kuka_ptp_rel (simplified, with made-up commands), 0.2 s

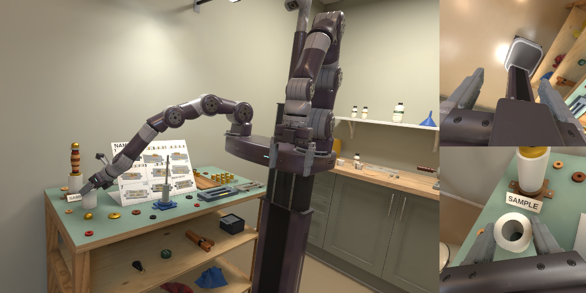R joints 20 81 19 43 -97 28 -54, 616 -501 938, 38 -63 -67, -85 -52 1, 57. L joints 11 -7 19 136 0 33 0, 275 231 1193, -1 0 -100, 20 -98 0, 94. Torso joints 897. Base. Camera 915 606 1363, -68 -72 -18, -74 67 10

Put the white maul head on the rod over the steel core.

R: PTP_REL {A1 -0.63, A2 -6.92, A3 2.62, A4 5.44, A5 0.89, A6 0.26, A7 0.66}
R: GRIP(47.1)
L: PTP_REL {A1 0.09, A2 -0.07, A3 0.00, A4 0.07, A5 0.02, A6 -0.02, A7 -0.11}
